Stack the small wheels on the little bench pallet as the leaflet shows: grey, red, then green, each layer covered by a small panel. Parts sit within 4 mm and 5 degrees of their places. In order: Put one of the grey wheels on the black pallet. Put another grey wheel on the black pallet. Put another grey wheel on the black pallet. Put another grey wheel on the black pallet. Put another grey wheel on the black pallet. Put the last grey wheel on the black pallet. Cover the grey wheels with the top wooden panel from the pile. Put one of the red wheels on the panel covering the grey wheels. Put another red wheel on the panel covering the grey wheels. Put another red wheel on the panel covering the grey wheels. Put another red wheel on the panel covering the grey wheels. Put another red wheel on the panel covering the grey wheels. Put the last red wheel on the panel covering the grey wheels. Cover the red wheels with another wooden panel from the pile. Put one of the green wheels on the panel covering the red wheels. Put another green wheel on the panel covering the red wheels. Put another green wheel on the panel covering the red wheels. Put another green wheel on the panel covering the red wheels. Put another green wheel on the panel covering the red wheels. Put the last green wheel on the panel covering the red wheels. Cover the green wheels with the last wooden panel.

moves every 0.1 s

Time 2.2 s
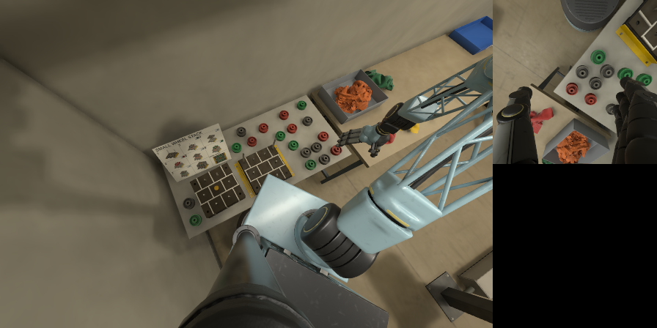C571 R648705343500600499410500544152t500408676i530590678m500590678r470590678e619532303

hold
B499500504
B495500514
B490500528
R498499500 B486499542
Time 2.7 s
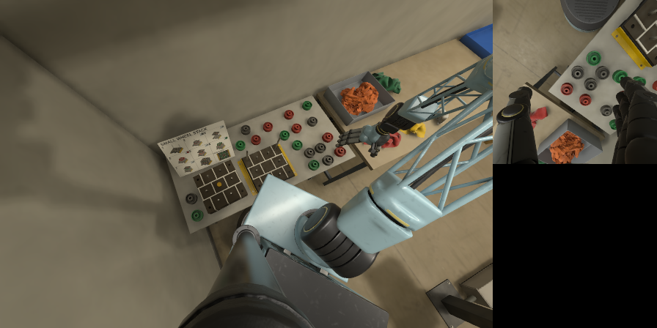C571 R648705344500600500410500544152t500408676i530590678m500590678r470590678e620532303

B482499553
R498500501 B479499561
B477499566
B477498569
B477498568
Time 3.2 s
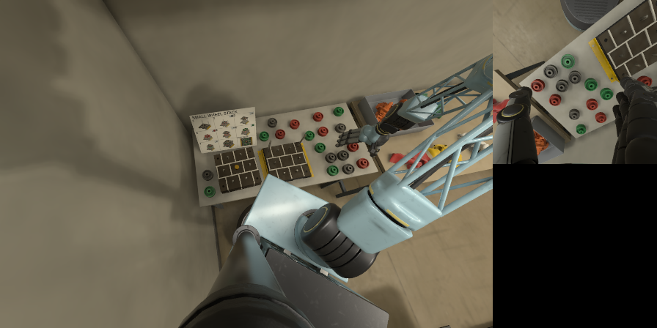C571 R648705344500600500410500544152t500408676i530590678m500590678r470590678e621532303

B478499562
B481499554
B485499546
B488499534
R501500500 B493500520
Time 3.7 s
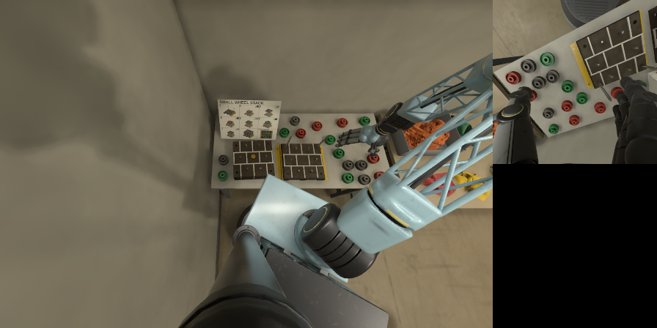C571 R648705344500600499410501544152t500408676i530590678m500590678r470590678e620532303

R502500499
R503500499
hold
hold
hold
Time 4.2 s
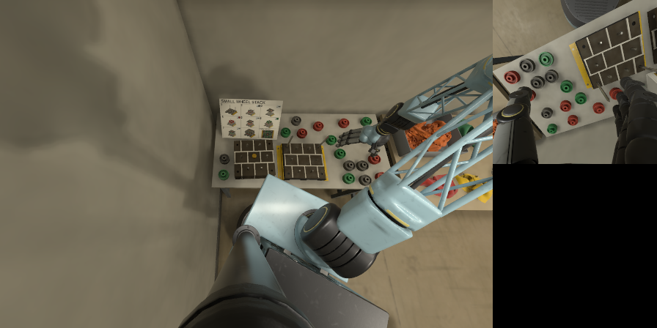C571 R648705343500600500410500544152t500408676i530590678m500590678r470590678e619532303

hold
hold
R499489501t500502500i500498500m500498500r500498500
R497478504t500506500i500494500m500494500r500494500
R491474516501500500500t500509500i500491500m500491500r500491500
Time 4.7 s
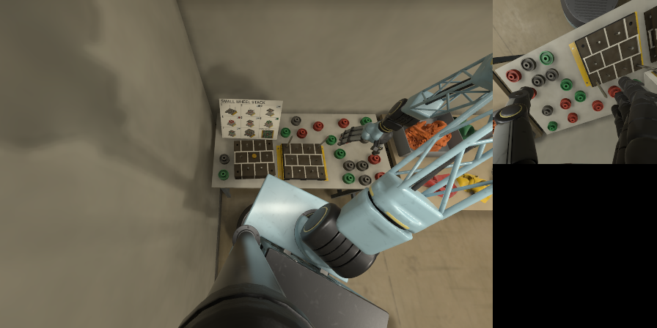C571 R647699345500600500410500545151t500412676i530586679m500586679r470586679e617529301

R484477529t500510500i500490500m500490500r500490500
R479484540t500510499i500490499m500490499r500490499
R476492545t500508499i500490499m500490499r500490499
R475498547t500507500i500490500m500490500r500490500
R475501547t500506500i500495500m500495500r500495500
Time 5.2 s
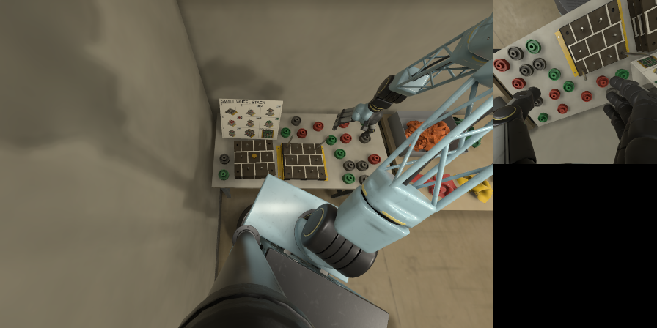C571 R635693368500600500410500545122t500425676i530570678m500570678r470570678e607528308

R474501548t500507500i500494500m500494500r500494500
R474501548t500507500
R474502547t500502500i500496500m500496500r500496500
R474502547t500497499i500499500m500499500r500499500
R474501547t500500499e483516525
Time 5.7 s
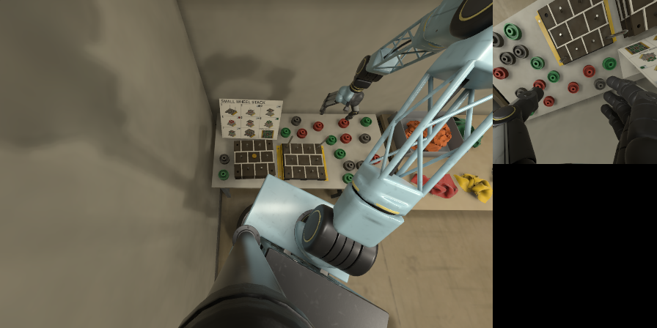C571 R621694393500600500410500545113t500429676i530565678m500565678r470565678e598536321

R474501547500499501500t500501500i500499500m500499500r500499500e483518525
R474501548t500511501i500495501m500495501r500495501
R475502548t500503500i500500501m500500501r500500501
R475502547t500502500i500501500m500501500r500501500
R474501546
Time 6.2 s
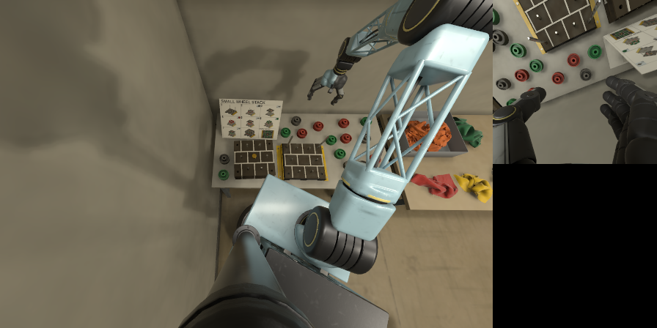C571 R607694419500600499410500544108t500433676i530564679m500564679r470564679e590547335

R475501545
R477501542
R483502532
R489501521
R495500510
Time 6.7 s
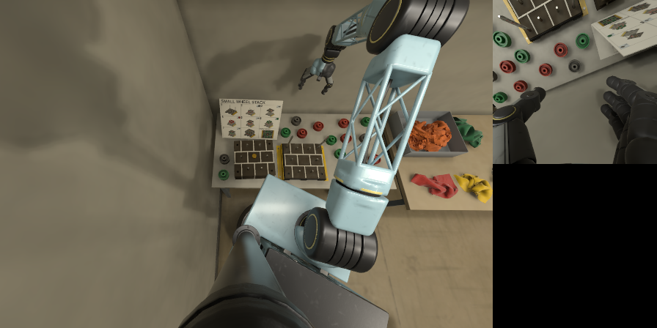C571 R597695437500600499410500544108t500433676i530565678m500565678r470565678e584559344

hold
hold
hold
hold
R500502500
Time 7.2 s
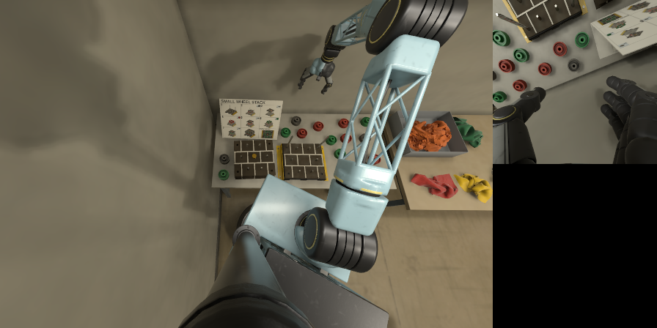C571 R597695437500600500410500544108t500433676i530565678m500565678r470565678e583559344

R500505500e498505500
R500510500e498510500
R500514500e499514499
R500517500e500517499
R500521499e500520500
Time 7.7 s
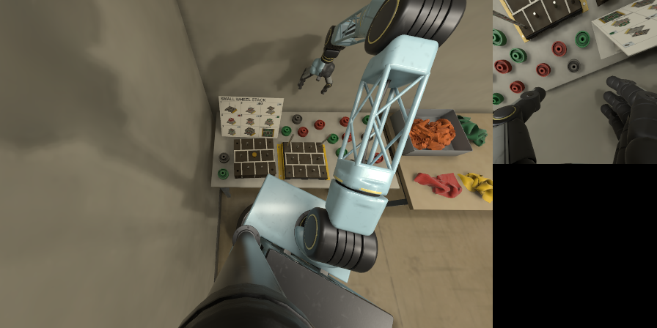C571 R597695437500600500410500544108t500433676i530565678m500565678r470565678e583558345

R500524499e500522501
R500525500e500523501
R500522500e500521500
R500519500e500519499
R500519500e500519499
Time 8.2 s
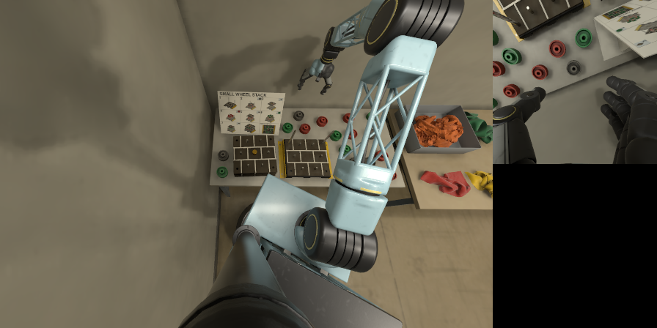C571 R597696437500600500410500544108t500433676i530565678m500565678r470565678e583559345

R500520500e500520500
R500520500e500519500
R500518500e500518500
R500518499e500518499
R500518499e500519499
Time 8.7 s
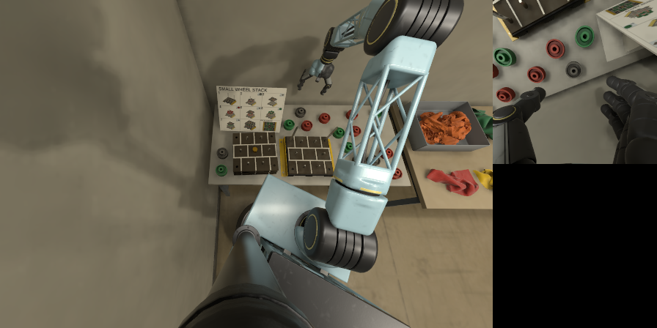C571 R597697437500600500410500544108t500433676i530565678m500565678r470565678e583559345

R500520500e500520500
R500518500e500519500
R500520500e500520500
R501520500e500520500
R501520500e500520500
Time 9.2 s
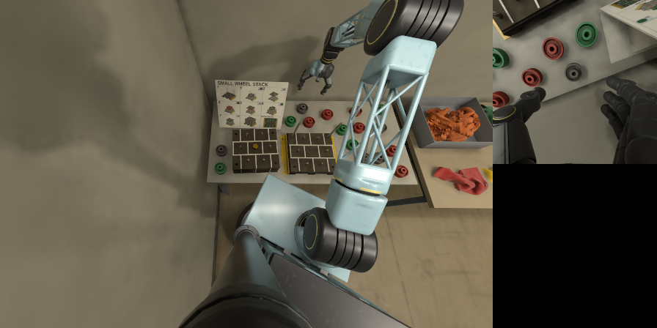C571 R597697437500600500410500544108t500433676i530565678m500565678r470565678e583559345

R500519500e500519499
R500520499e500520500
R500519500e500519500
R500519500e500519500
R500518500e500518499
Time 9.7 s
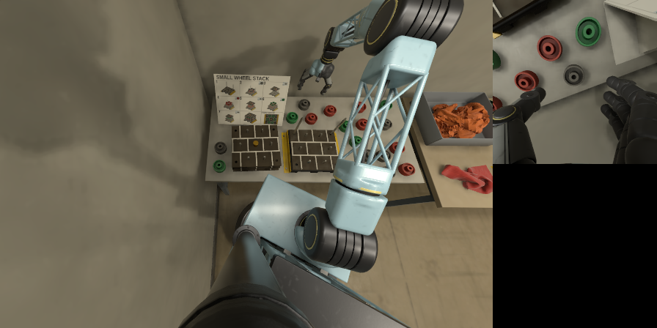C571 R597697437500600500410500544108t500433676i530565678m500565678r470565678e583559345

R500519499e500519499
R500519500e500520499
R500521500e500521500
R500521500e500520500
R500520500e500520500
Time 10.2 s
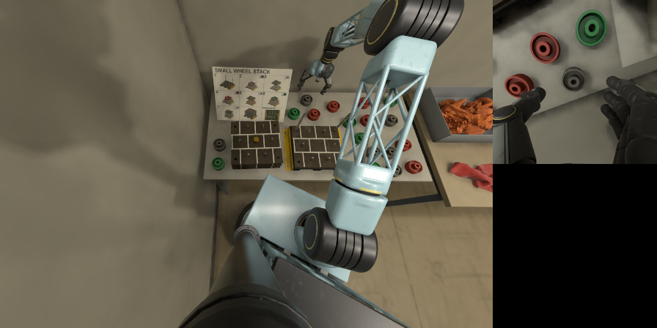C571 R597697437500600500410500544108t500433676i530565678m500565678r470565678e583559345

R500519500e500520500
R500519500e500519499
R500519499e500519499
R500517499e499518499
R500514500e499516498
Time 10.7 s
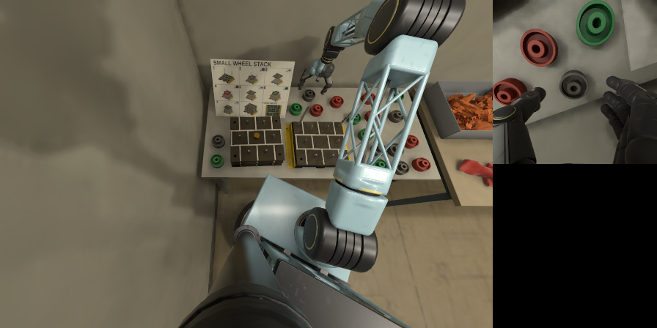C571 R597695437500600500410500544108t500433676i530565678m500565678r470565678e583559345

R500510500e500512499
R501506500e500507499
Re500502500
R500500500
hold
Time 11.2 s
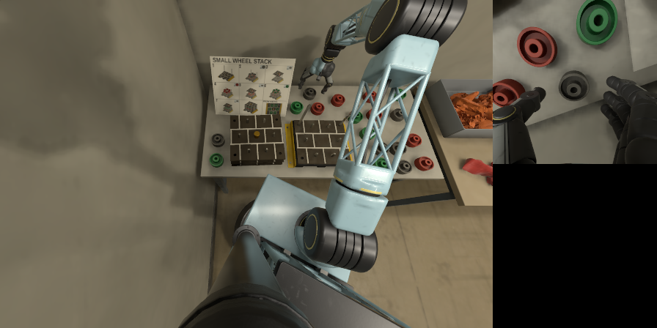C571 R597695437500600500410500544108t500433676i530565678m500565678r470565678e583559344

hold
R503507502t500502500i500497500m500497500r500497500
R505513504t500506500i500494500m500494500r500494500
R504519503t500509500i500491500m500491500r500491500
R501521501t500510500i500489500m500489500r500489500
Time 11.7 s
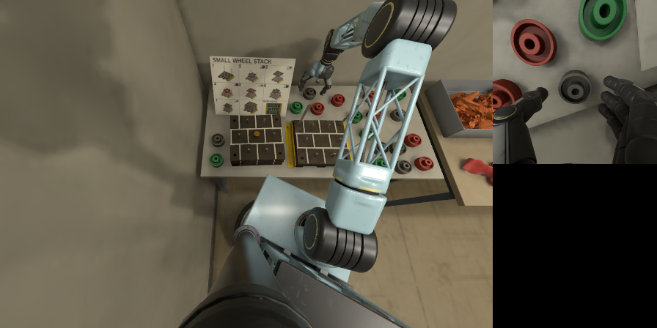C571 R598701438500600500410500544096t500439676i530558678m500558678r470558678e584563346

R500521500t500508500i500489500m500489500r500489500
R500518500t500506500i500488500m500488500r500488500
R500512499t500506500i500488500m500488500r500488500
R500505499t500506500i500488500m500488500r500488500
Rt500508500i500488500m500501500r500488500
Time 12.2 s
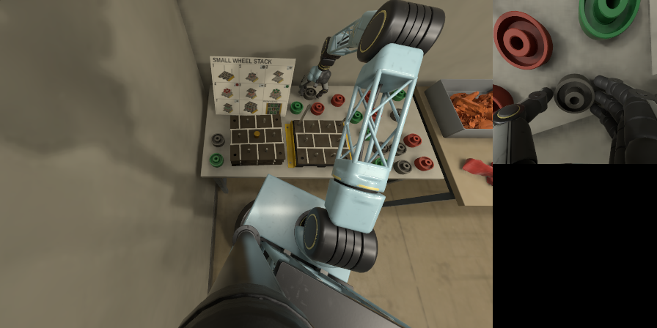C571 R598707438500600500410500544073t500448676i530541678m500545678r470541678e585568349

Rt500510500i500488500r500488500
R501501500t500499500i500495500r500495500
Ri500495500r500500499
Rt500508499i500497499m500495500r500495499
Rt500519497i500493498m500490499r500492498
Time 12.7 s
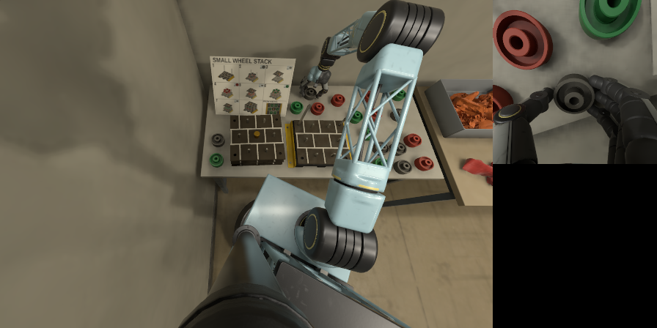C571 R598707438500600500410500544072t500451676i530534678m500546678r470535678e585568349

Rt500526495i500489497m500487498r500488497
R500498500i500488497r500488497
R500489499t500524495i500487497m500487498r500486497
R501478496
R503468485501504499500
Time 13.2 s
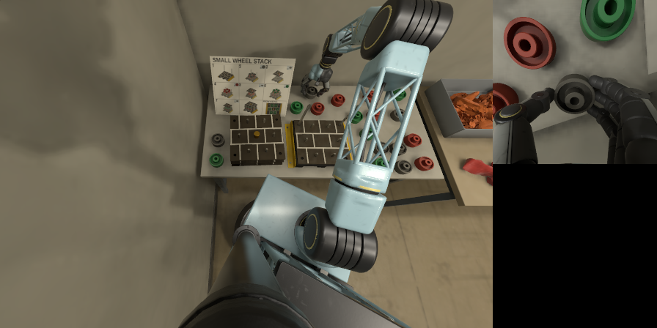C571 R599702437500600500410500544070t500453676i530533678m500545678r470535678e585565347

R506465472501507499500
R507469461500510500500
R509475454499513501500
R510481450499514500500
R510484448499513500500
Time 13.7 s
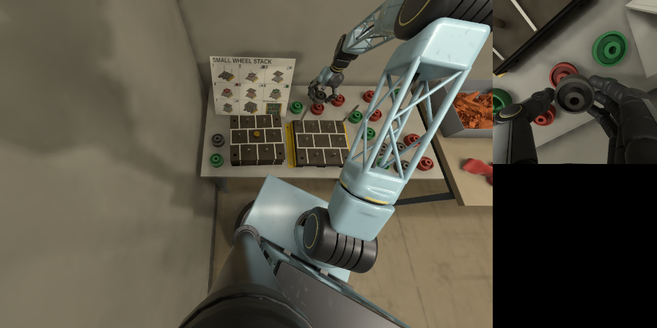C571 R603690414500600501422500563070t500452676i530533678m500545678r470534678e584543333

R510485448499513500500
R511486448499513500500
R510486449499511500500
R510487449499508500500
R510489451499504500500e499478474
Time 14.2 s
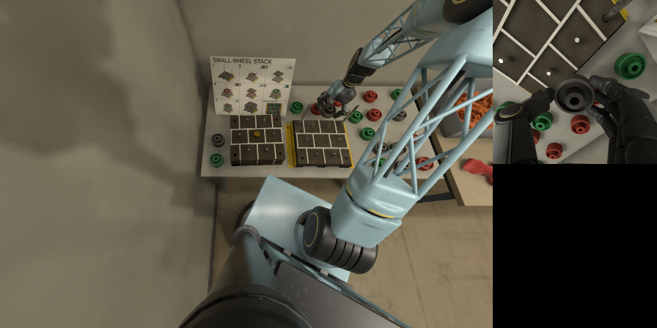C571 R609683386500600501436499577070t500452676i530533678m500545678r470534678e584527317

R509492454
R506497466
R505502478
R502503490
R500500497
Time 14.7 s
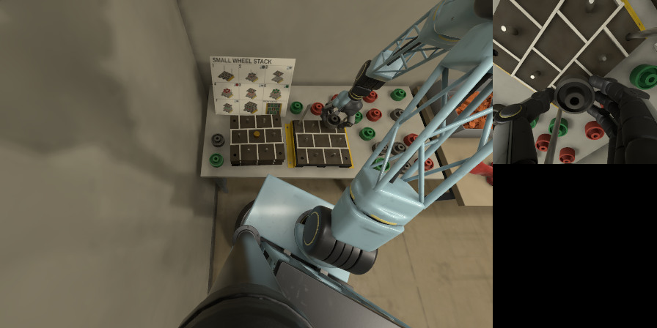C571 R611684372500600501436500577070t500452676i530533678m500545678r470534678e585522310

hold
hold
R501504501
R501510502500500501500
R501514501
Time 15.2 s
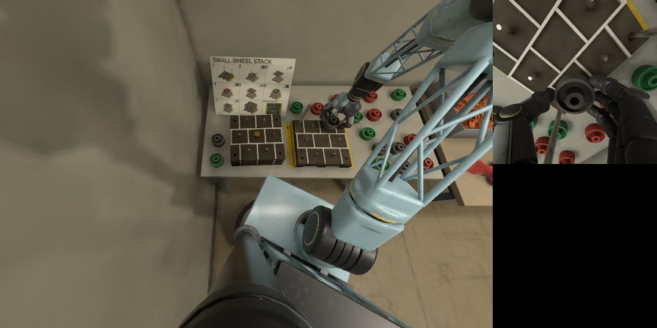C571 R611687373499600500436500577070t500452676i530533678m500545678r470534678e586523312

R501515500
R500514499
R500513500
R500509500
R500504499
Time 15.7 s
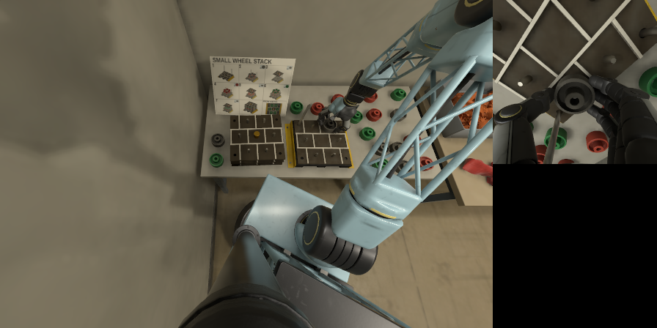C571 R611695373499600500436499577070t500453676i530533678m500545678r470534678e589528316

R500500499
hold
R500498500
hold
R500500500t500518497i500491498m500490499r500490498
Rt500506500i500497500m500497500r500497500
R500500500t500499500i500501500m500501500r500501500
hold
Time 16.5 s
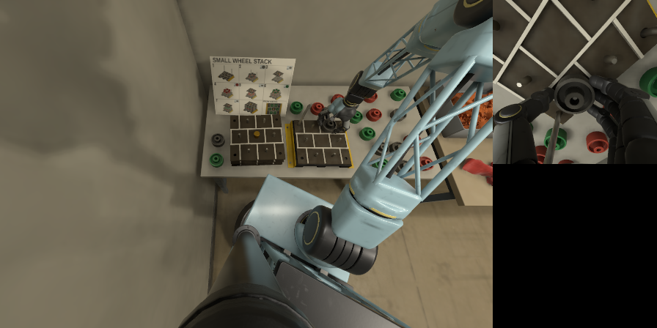C571 R612695373499600500436499577073t500450676i530534678m500547678r470536678e589528317

Ri500501500m500501500r500501500
Rt500499500i500501500m500501500r500501500
Rt500498500i500503500m500503500r500503500
Rt500493500i500509500m500507500r500510500
R500498500t500490500i500517500m500509500r500516500
R500489500t500489500i500519500m500511500r500517500
R501479500500500499500t500489500i500517500m500511500r500515500
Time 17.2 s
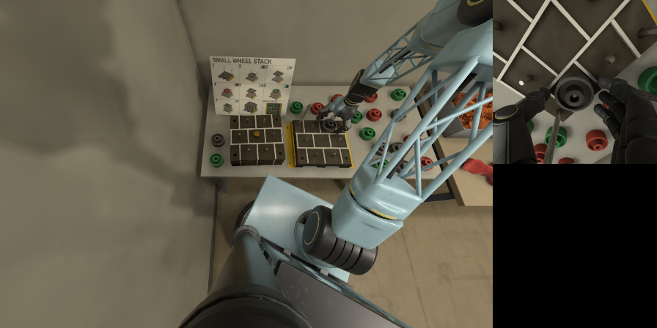C571 R612692373500600500436499577094t500440676i530552678m500558678r470553678e589527316

R506468501i500511500r500510500
R514462503t500496500m500503500
R528466506t500500499
R540476509t500502500m500498500
R548490511e519508502
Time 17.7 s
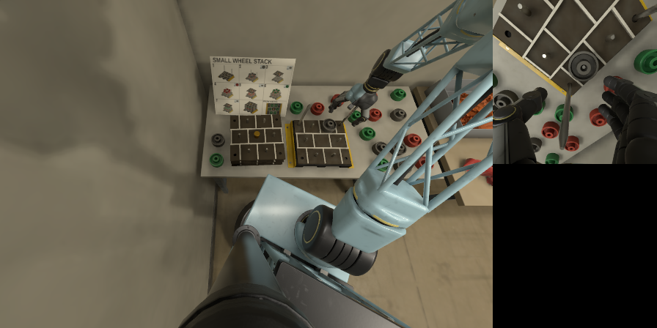C571 R625676376500600500436500577102t500437676i530560678m500562678r470560678e590521307

R550501511e523515509
R550508511500498500500e527519511
R551510511500495500500
R551511511500491500500
R550511511501487499500
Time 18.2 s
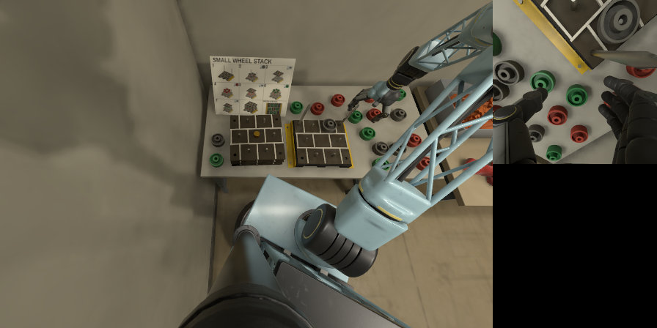C571 R653680382499600499428500570101t500437676i530560678m500561678r470560678e605531312

R550512511501485499500
R550511511501484500500
R550511511501484500500
R550511511501485499500
R550511511501485499500
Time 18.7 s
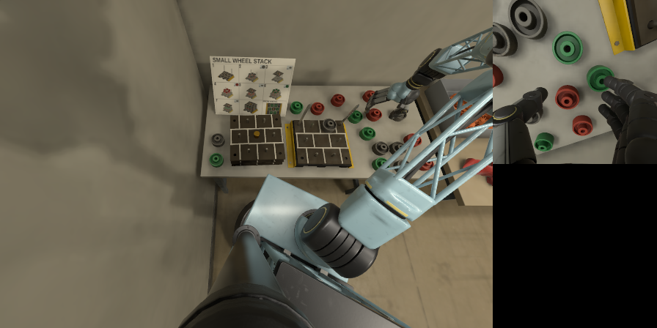C571 R680686389499600500411500545101t500437676i530560678m500561678r470560678e624546315

R549512512501485499500
R550512511501485499500
R550511511501485499500
R550511511501485499500e526542505
R549512511501485499500
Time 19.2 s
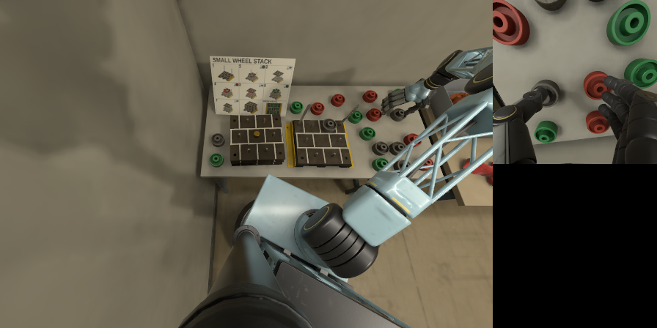C571 R707692395499600500402499518101t500437676i530560678m500561678r470560678e641568316

R547511511501485499500
R544510509501486499500
R534508507501490499500
R522506505500494499500
R511502503500497499500
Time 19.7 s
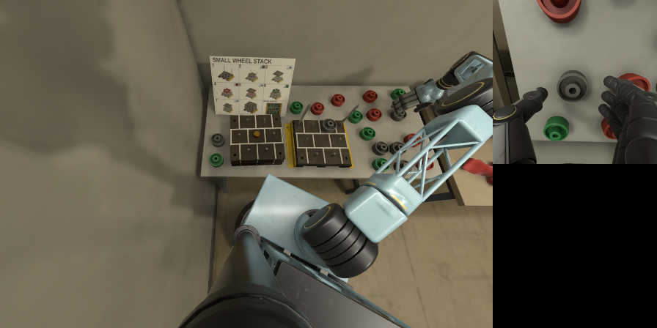C571 R725696399499600499400499498101t500437676i530560678m500561678r470560678e650592319

hold
hold
hold
hold
hold
R501513501t500503500i500497500m500497500r500497500
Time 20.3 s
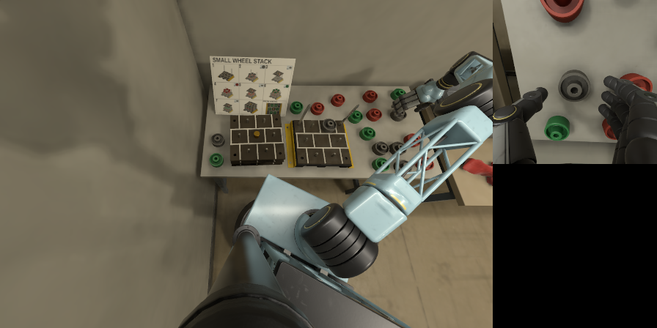C571 R726696399500600500400500498101t500437676i530560678m500561678r470560678e650593319

R501526502t500507500i500494500m500494500r500493500
R501528502500499500500t500510500i500491500m500491500r500490500
R500517501t500510500i500489500m500489500r500489500
R500508500t500508500i500488500m500488500r500489500
R500505500t500506500i500488500m500488500r500488500
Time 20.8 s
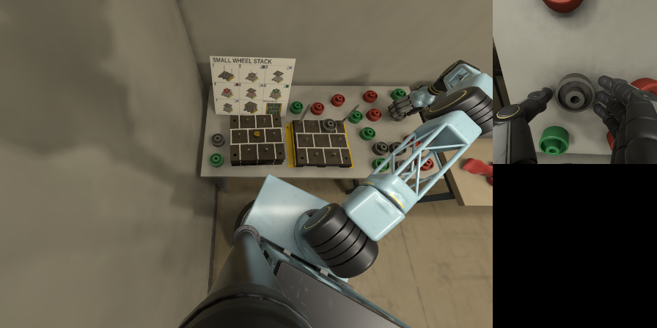C571 R726707400500600500400500497078t500447676i530548678m500549678r470548678e651602320

Rt500507500i500488500m500488500r500488500
Rt500509500i500489500m500501500r500488500
Rt500501500i500499500m500499500r500499500
Rt500508499i500499499m500495499r500499499
Rt500516497i500496498m500487498r500495498
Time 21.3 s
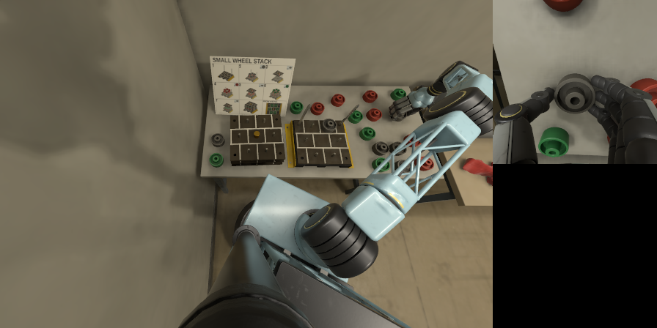C571 R726707400500600500400500497072t500452676i530538678m500547679r470538678e651602320

Rt500522496i500491498m500485498r500491498
Rt500521495r500491498
R500498499t500523495i500491498m500481497r500488498
R499489499t500523495
R496478498
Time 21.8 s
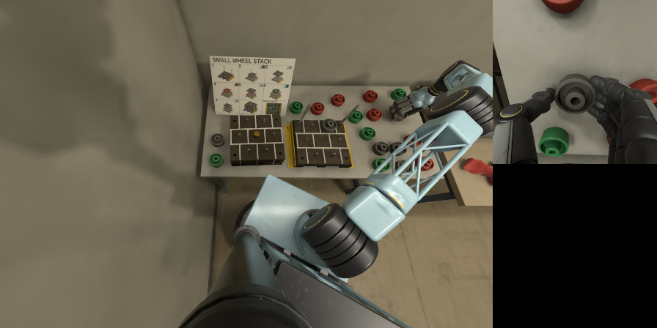C571 R726705399500600500400500497069t500454676i530534677m500546678r470536678e651601320

R487470494e499459487
R476467489500499500500
R467472485500498500500
R461479483500497500500
R457486481500497501500
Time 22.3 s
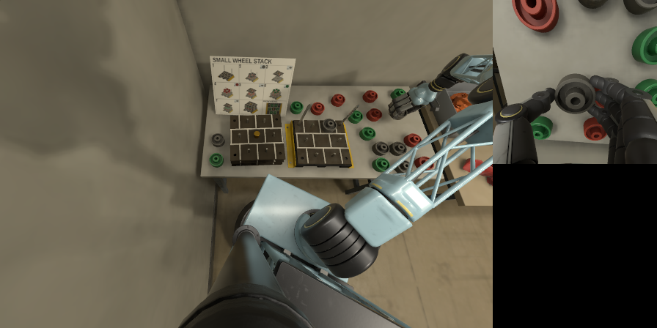C571 R710693392501600500400501494069t500454676i530534677m500546678r470536678e647573312

R455488479500497501500
R452489478
R451489478499497501500
R452489478499497501500
R452490478499497501500
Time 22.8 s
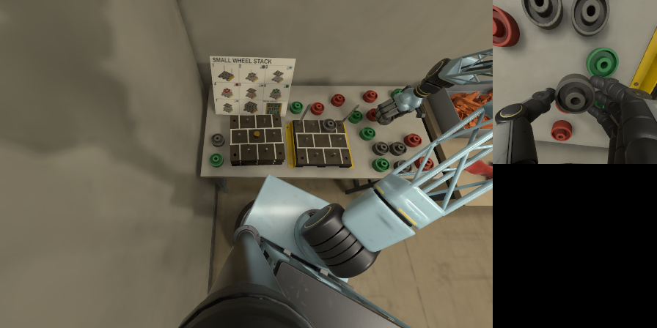C571 R684689380501600501401501489069t500454676i530534677m500546678r470536678e637550305

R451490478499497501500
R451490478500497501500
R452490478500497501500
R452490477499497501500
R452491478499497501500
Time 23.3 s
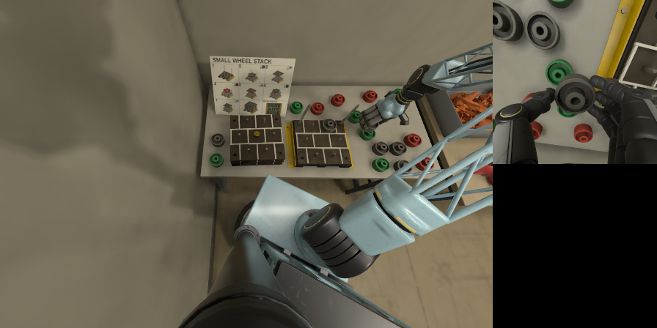C571 R658685368501600501401501483069t500454676i530534677m500546678r470536678e625533298

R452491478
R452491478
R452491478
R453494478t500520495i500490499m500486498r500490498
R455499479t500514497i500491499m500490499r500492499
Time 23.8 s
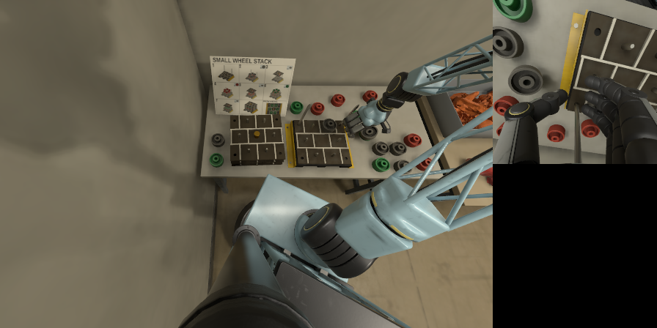C571 R633681356501600501402501483027t500477671i530524675m500527675r470524675e611520292

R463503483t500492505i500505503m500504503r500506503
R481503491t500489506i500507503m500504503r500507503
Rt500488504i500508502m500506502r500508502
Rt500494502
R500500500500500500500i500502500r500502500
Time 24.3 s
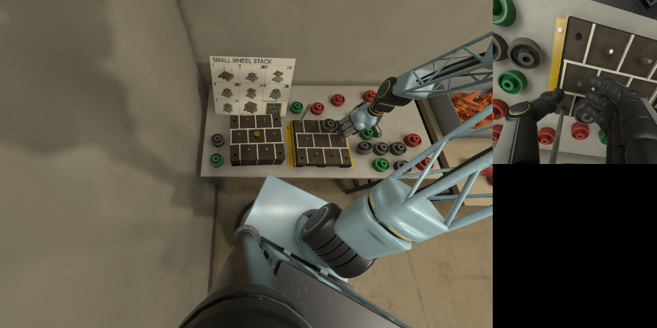C571 R625682353500600501402500483039t500468676i530530678m500530678r470530678e606518291

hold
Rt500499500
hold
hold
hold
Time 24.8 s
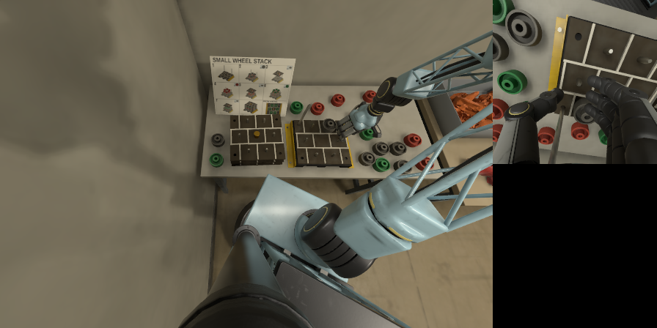C571 R625682353501600501402501483040t500467676i530530678m500531678r470530678e606518291

hold
hold
R508503495500494500500t500499500i500502500m500501500r500502500
R516506490499488501500t500495500i500505500m500505500r500505500
R521507487500485501500t500492500i500508500m500508500r500508500
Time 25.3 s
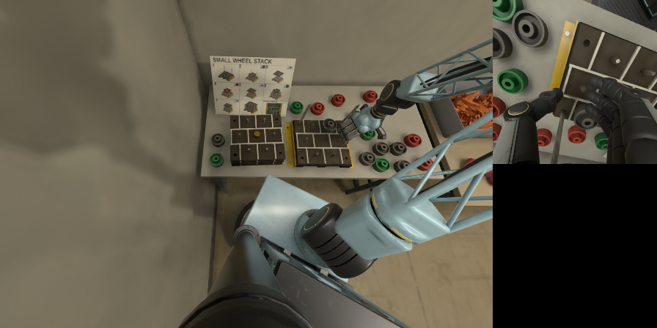C571 R630684350500600500404500471045t500465676i530533678m500533678r470533678e609519290

R523508486500484500500t500489500i500510500m500510500r500510500
R522508485500483500500t500488500i500511500m500511500r500511500
R523508485500483500500t500488500i500512500m500512500r500512500
R523508485501483500500t500487500i500512500m500512500r500512500
R522508485501483499500t500487500i500512500m500512500r500512500
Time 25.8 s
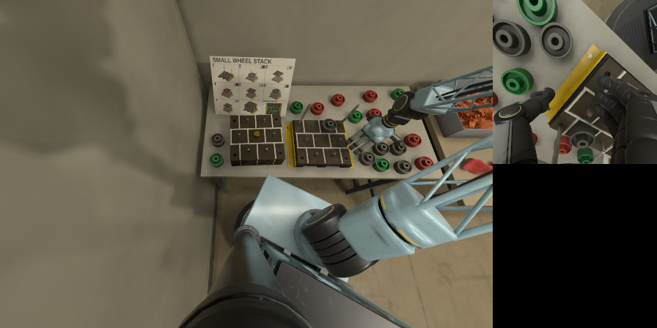C571 R642688342500600500419500442078t500449676i530550678m500550678r470550678e621522284

R523509486500483499500t500487500i500512500m500512500r500512500
R523508486500483500500i500509500m500509500r500509500
R523508485500483500500
R522508485500483500500
R522509486501484500500e525512479
